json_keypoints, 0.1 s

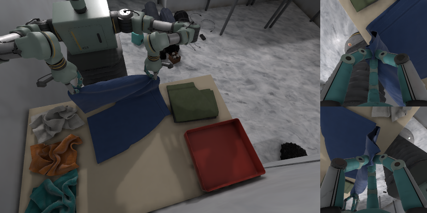R 421 -77 284, 1 0 -100, -100 -1 -1, 6, tips 0 -18 144, 9 0 146, -5 -2 146. L 354 297 166, 0 0 -100, 100 0 0, 5, tips 0 11 146, 9 -5 146, -9 -5 145. Base. Camera 886 153 897, -41 16 -90, 27 96 5
{"right": {"points": [419.6, -77.3, 404.2, 433.8, -76.9, 284.3, 408.0, -77.1, 284.0], "thumb": [0.0, -17.9, 144.3], "index": [9.2, 0.3, 145.9], "middle": [-5.2, -2.1, 146.2]}, "left": {"points": [353.4, 297.2, 285.7, 366.0, 297.0, 165.8, 341.2, 296.9, 165.7], "thumb": [0.0, 10.7, 146.2], "index": [8.7, -4.6, 146.2], "middle": [-9.3, -5.0, 145.3]}, "base": [0.0, 0.0, 0.000]}

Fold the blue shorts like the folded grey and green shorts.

{"right": {"points": [444.5, -75.0, 387.0, 470.5, -75.1, 267.7, 425.2, -75.9, 266.4], "thumb": [0.0, 2.3, 132.9], "index": [-23.1, -13.2, 119.7], "middle": [27.6, -15.8, 117.3]}, "left": {"points": [366.5, 299.1, 277.2, 389.8, 298.9, 157.3, 343.8, 298.9, 157.2], "thumb": [0.0, -14.8, 129.6], "index": [-22.0, 12.3, 119.7], "middle": [20.2, 11.3, 120.8]}}
